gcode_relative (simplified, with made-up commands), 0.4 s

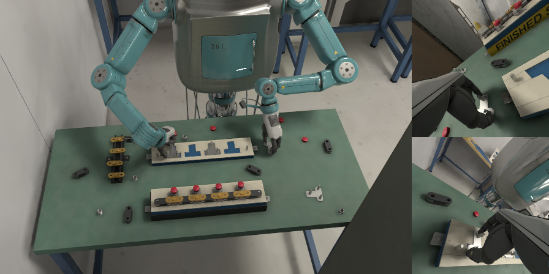R 382 -245 38, 5 9 -99, -87 50 0, 24, tips 16 20 124, 15 74 125, 6 45 63. L 385 126 19, 0 0 -100, -96 -29 0, 29, tips 15 -16 124, 15 -77 125, 6 -44 74. Base. Camera 1254 -188 1170, -63 6 -78, 10 100 -1

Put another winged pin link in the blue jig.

T1 G91 G1 X-2.7 Y3.0 Z-0.9 A0.0 B0.0 C0.0 S9.1
T2 G91 G1 X0.0 Y0.0 Z0.0 A0.0 B0.0 C0.0 S11.4
T2 M100 (thumb) 0.1 -1.6 0.1
T2 M100 (index) 0.0 3.9 0.0
